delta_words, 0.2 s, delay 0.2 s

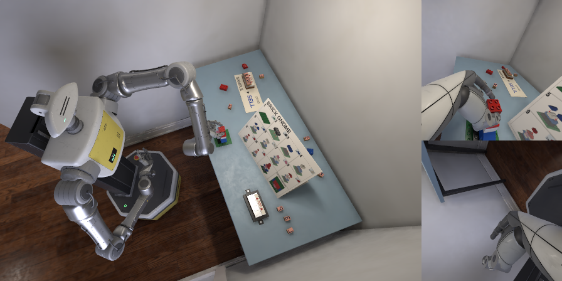R -488 1240 493, -48 -34 81, 25 83 50, 26, tips 14 21 134, 16 81 135, 7 47 80, -11 44 71. L 3 1068 539, 77 61 21, 28 -2 -96, 19, tips 15 -27 133, 20 -75 135, 7 -49 67, -11 -46 60. Base. Camera 1959, -5 91 41, 100 5 0

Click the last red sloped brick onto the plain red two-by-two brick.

R right 0 tipaway 0 close 1t500500500i500500500m500500500r500500500 L right 28 up 34 away 31 tipaway 0 open 9t499507501i497494500m499501512r500503510 B500500500
